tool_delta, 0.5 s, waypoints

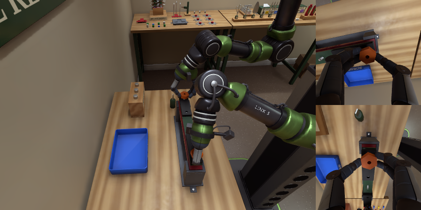R 99 500 583, 1 100 0, 99 0 14, 28, tips 0 -21 143, 12 23 146, -12 24 146. L 106 503 293, -1 100 0, -26 0 -96, 27, tips 0 21 143, 12 -24 146, -12 -22 146. Base. Camera 684, -2 69 72, 100 3 0

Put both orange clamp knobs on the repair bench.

R500501500500500500485t500528486i500475490m500475490 L500500498500501489486t500473487i500525490m500525490 B500500500
